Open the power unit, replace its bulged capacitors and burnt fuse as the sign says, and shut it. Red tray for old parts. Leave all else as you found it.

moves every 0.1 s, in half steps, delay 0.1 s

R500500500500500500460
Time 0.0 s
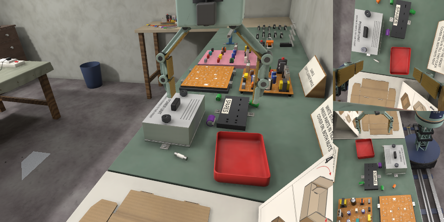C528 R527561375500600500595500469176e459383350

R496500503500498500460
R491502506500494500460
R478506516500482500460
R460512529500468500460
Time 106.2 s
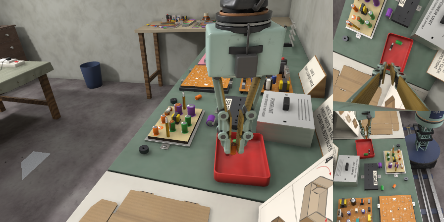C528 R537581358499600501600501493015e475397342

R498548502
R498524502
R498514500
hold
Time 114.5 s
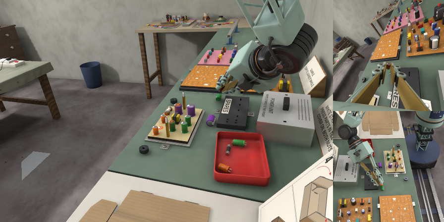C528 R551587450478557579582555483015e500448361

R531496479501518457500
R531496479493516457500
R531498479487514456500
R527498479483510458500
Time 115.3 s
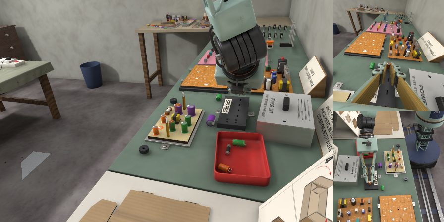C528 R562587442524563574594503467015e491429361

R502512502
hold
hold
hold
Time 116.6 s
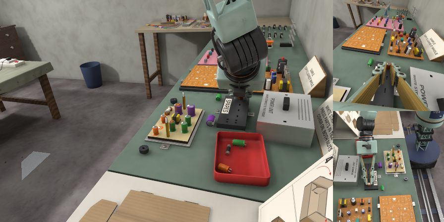C528 R563592442523567571595500469015e492431362

hold
hold
hold
R500500500500500500510
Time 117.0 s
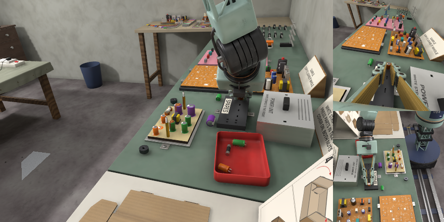C528 R563592442522567571595501469015e492432363

hold
hold
hold
hold
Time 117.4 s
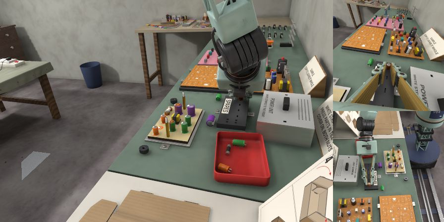C528 R563592442522567571595501469024e492432363

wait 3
R500496500
R500488500
R500472502500498500500
R500462502500494502500
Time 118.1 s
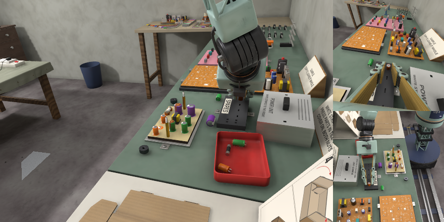C528 R563591442522567571595501469025e491431362

R501464504499488504500
R501474504495482507500
R501488506491476510500
R501496506489472508500
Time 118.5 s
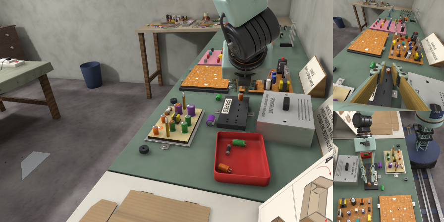C528 R563584443515568571597502477025e490427361

R501502506485470507500
R499500504479472506500
R501502504472474505500
R501502504470476501500
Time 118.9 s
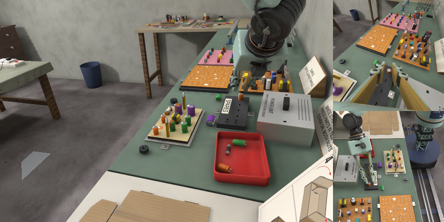C528 R563584444498576565600506496025e491431362

R501504506465476498500
R499502506461478494500
R501502506458480491500
R501502506455484487500
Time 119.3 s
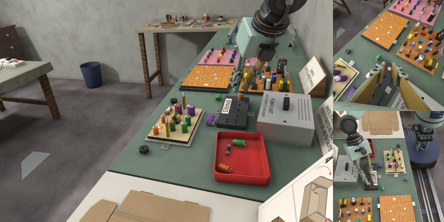C528 R564584444488589544599507512025e490434371

R501504506453486483500
R501508508454488481500
R501518506463492484500
R501530504471494486500
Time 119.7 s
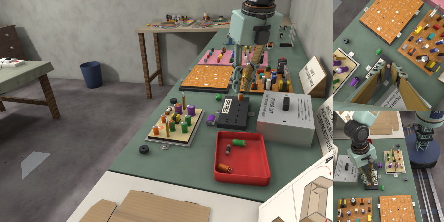C528 R564585445494599514598503521025e484436385

R498530502482496491500
R496524503
R496512501
hold
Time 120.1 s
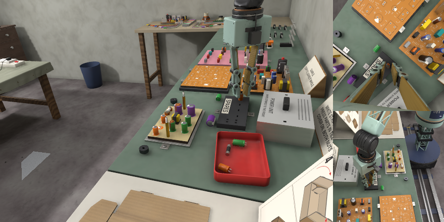C528 R565590446500600500597500523025e481441393

hold
hold
R500504500
hold
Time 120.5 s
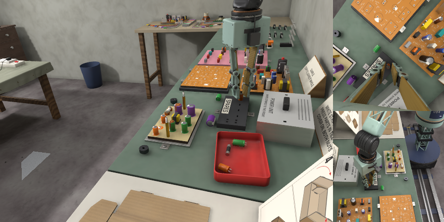C528 R564590446500600500597500523025e481441393

hold
R498502500
hold
R498504500
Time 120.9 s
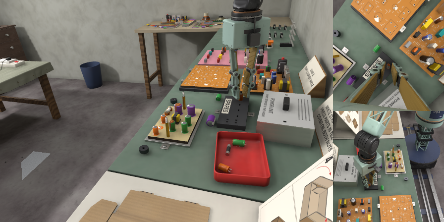C528 R564591446500600500597500523025e481441393

R500502500
R500500500500500500483
hold
hold
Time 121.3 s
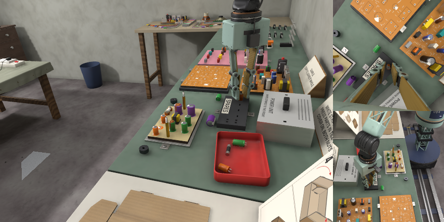C528 R564591446500600500597500523024e481441393

hold
hold
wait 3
R500496500
R500490500
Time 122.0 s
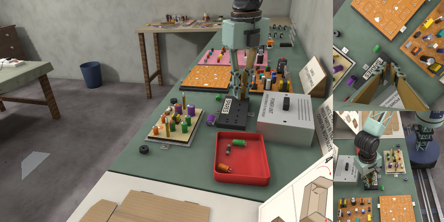C528 R564591446500600500597500523014e481441393

R498470498
R493452497
R478444487
R458450479500502502500
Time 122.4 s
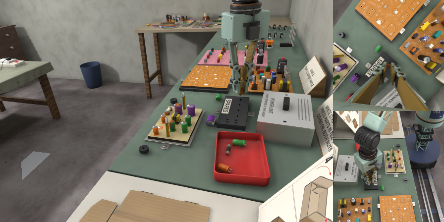C528 R563584445501600500597499523014e480437392

R433468464498504502500
R416484455
R405496451498502502500
R402498449499504504500
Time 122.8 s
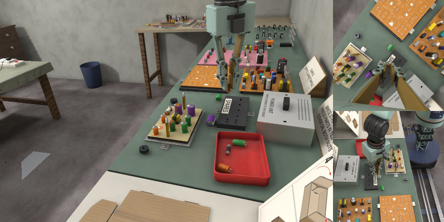C528 R548579438502600501598498522014e472420388

R402498449497504505500
R402500447497504505500
R402500449497504505500
R402500449
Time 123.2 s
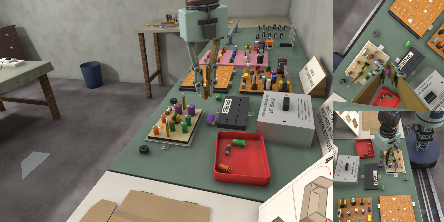C528 R528578427503600501598497518014e463405384

R402502449497504507500
R402500449
R405502451497504505500
R409508454
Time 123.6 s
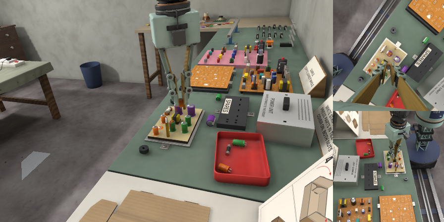C528 R508578416502600501599498516014e456395380

R427522461497502505500
R451534474499502504500
R473540486
R489536496
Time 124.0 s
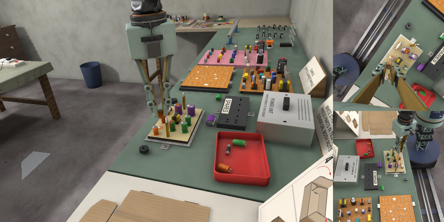C528 R494583409501600501599499514014e452391380

R498526498
R500516500
hold
R500502500
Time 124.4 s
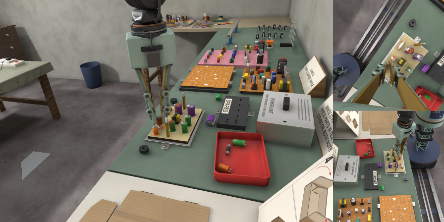C528 R493588409500600500599500514014e455395382

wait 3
R500502500
R500504500500502500500
R500508502
R500512502
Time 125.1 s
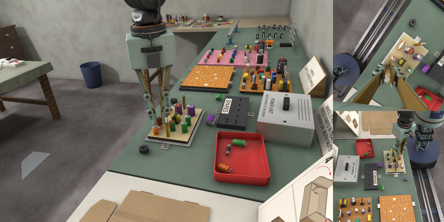C528 R493589409500600500599500514014e455395382

R500514500
R500514500
R500516500
R500518500
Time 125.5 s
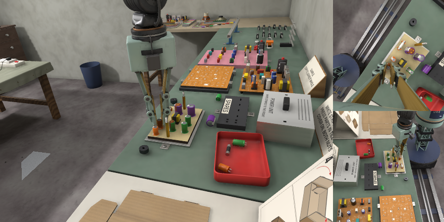C528 R493590409500600501599500513014e456397383

R500516500
hold
hold
hold
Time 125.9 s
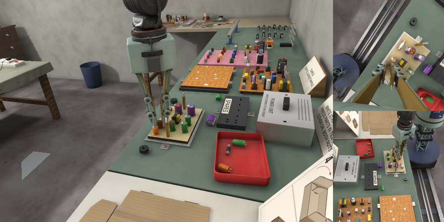C528 R493591409500600500599500513014e457398383

R500510500
R500506500
R500502500
R500500498
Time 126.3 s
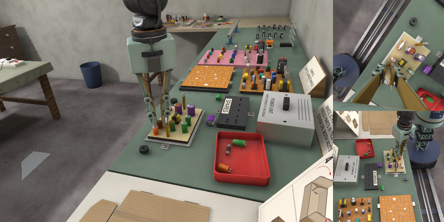C528 R493591409500600500599500513014e457397383

R500498500
hold
hold
R500498498498500500510
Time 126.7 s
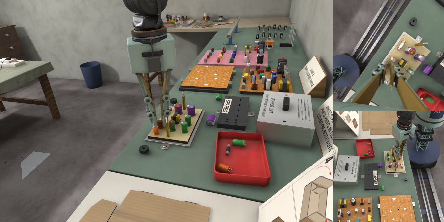C528 R493591409500600500599500513014e457397383

R500498500498500500506
hold
hold
hold
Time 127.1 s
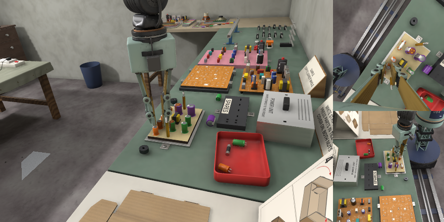C528 R493591409500600499599500513021e456397383

hold
R500496500
R502488500
R502470498
R506454497500498500500
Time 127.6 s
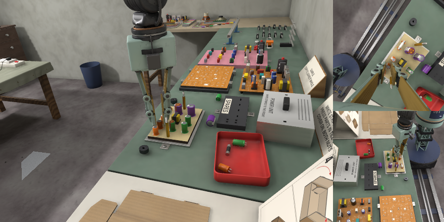C528 R493589409500600499599500513021e456397383

R517448493500488500500
R531454489500478500503
R540482483500472502500
R540508483500474502500
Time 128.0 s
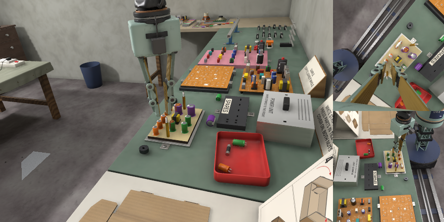C528 R498579407501600500597500524021e452390378

R528530487500482500500
R513534494500490498500
R502534498
R500532500
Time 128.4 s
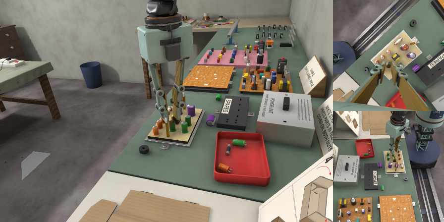C528 R503585405500600500594500535024e458394377

R498524500
R500516500
hold
hold
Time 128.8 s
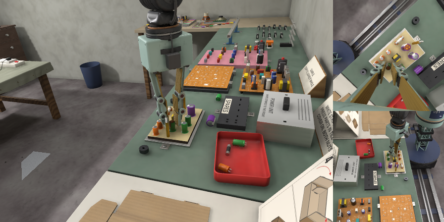C528 R503590405500600500594500535024e460398378

hold
R500500500500500500485
hold
hold
hold
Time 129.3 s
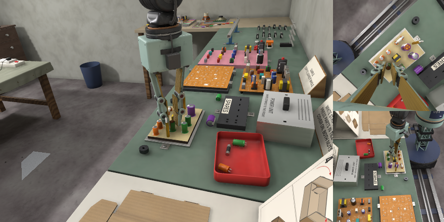C528 R503590405500600500594500535018e460398378

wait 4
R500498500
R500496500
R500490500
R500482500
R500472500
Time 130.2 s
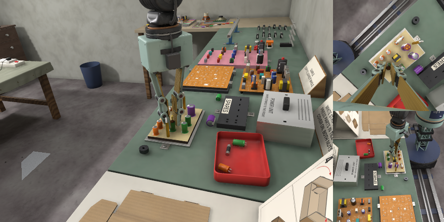C528 R503589405500600500594500535017e460398378

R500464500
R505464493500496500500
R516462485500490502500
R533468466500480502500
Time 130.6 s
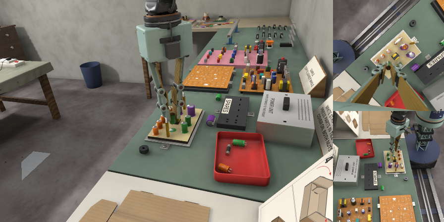C528 R503582404501600500593499537018e457393376

R550480449500468502500
R564492435500460500500
R573498427500456498500
R573502425498454498500
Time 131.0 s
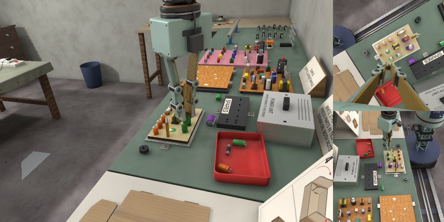C528 R514578393499600501581500559017e460391367

R575500425498452498500
R573500425498452498500
R575502425497454496500
R575500425499454496500
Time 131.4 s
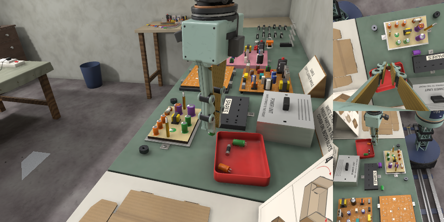C528 R530578377498600501556500583016e469395355

R573502427499454496500
R566510430497456496500
R559520440497462496500
R544536458497474496500
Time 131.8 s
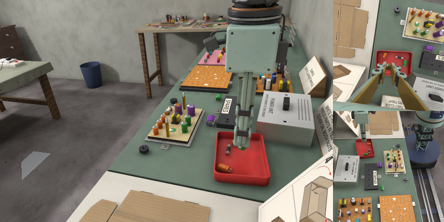C528 R544579362499600501527500596016e476399345

R524552476498484498500
R511552492
R502540498
R498524500499500496500
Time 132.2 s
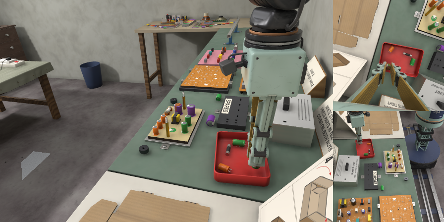C528 R549588357499600500516500599016e483407342

R498514500
hold
hold
R500500500500500500510
hold
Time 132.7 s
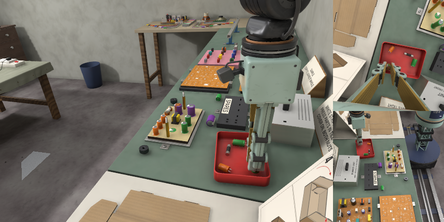C528 R549591357500600500516500599016e484409342

hold
hold
hold
hold
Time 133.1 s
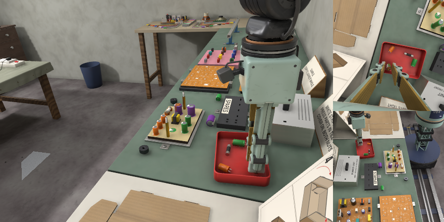C528 R549591357500600500516500599027e484409342

hold
hold
R500496500
R500490500
R498472502
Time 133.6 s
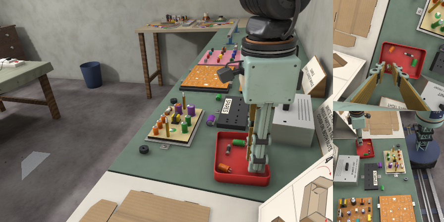C528 R549591357500600500516500599027e484409342

R499454506500504500500
R500444522500512500500
R501450542500520502500
R502468571500532502500
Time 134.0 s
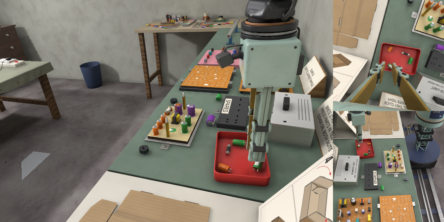C528 R549582359501600500520500598027e480403343

R500484589500542500500
R500496601500548500500
R499502604500548500500
R501502605502550500500
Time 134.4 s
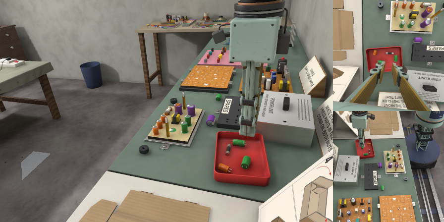C528 R549578376500600499547500588027e477403353

R499502606502550500500
R499500606502550500500
R499500606502550500500
R501500605502550500500
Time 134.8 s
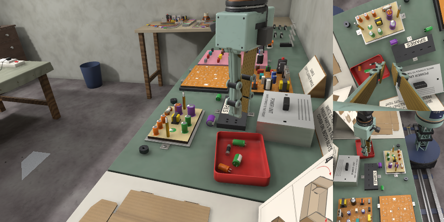C528 R549578398500600499575501566027e475408366

R501502603504550499500
R499502606504550497500
R499500606502550498500
R499502606502548498500
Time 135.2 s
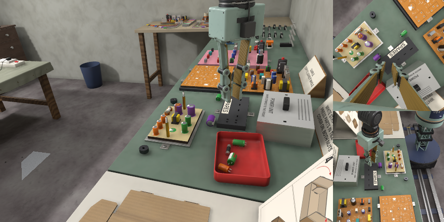C528 R549578421500600499594501534027e473414379

R501502605504550497500
R499502604504550499500
R501502603504550499500
R500508597502544498500
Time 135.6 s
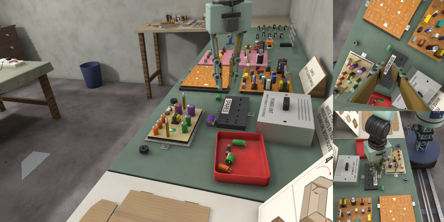C528 R549578443500600499600500498027e472422391

R500518585502540498500
R500536561504528497500
R502546534504516499500
R502544514504508499500
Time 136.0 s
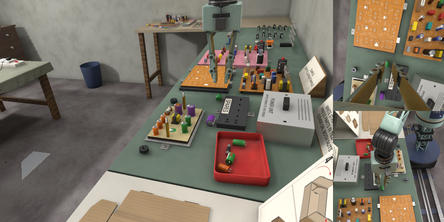C528 R549582460500600498595500469027e471433402

R501536504
R500524500
R500512500
hold
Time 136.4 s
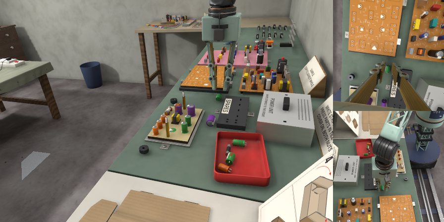C528 R549589462499600499594500466027e472438403

R500502498
hold
R500502500
hold
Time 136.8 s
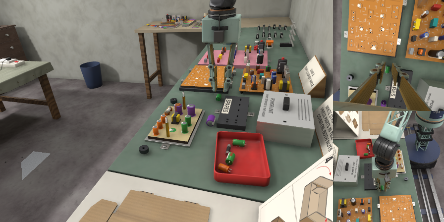C528 R549590462500600500594500466027e473438403

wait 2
R500502500
R500504500
R498512500
R498518502500498500500
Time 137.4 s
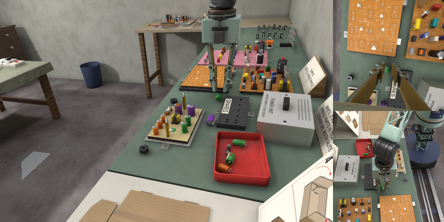C528 R549591462500600500594500466027e473439403

R498526502
R500526502
R500522500
R500514500
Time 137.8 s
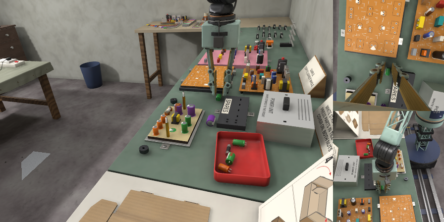C528 R549595463500600499594500467027e473442404

hold
hold
hold
R500500500500500500481
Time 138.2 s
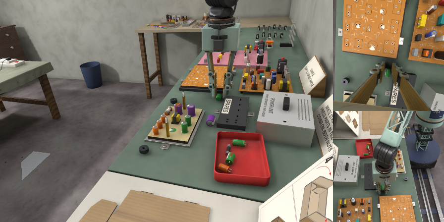C528 R549597463500600500594500467027e474443405

hold
hold
hold
hold
hold
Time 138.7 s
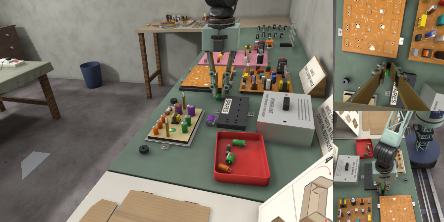C528 R549597463500600500594500467016e474443405

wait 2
R500496500
R500490500
R502474498
R503460495500496500500
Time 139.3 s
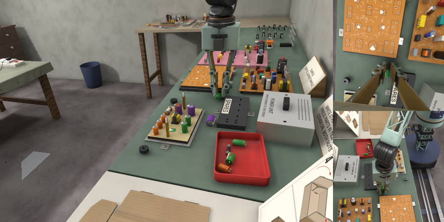C528 R549596463500600500594500467016e474442404

R506454489500484500500
R511462480500470500500
R517476469500456502500
R522490460498448502500
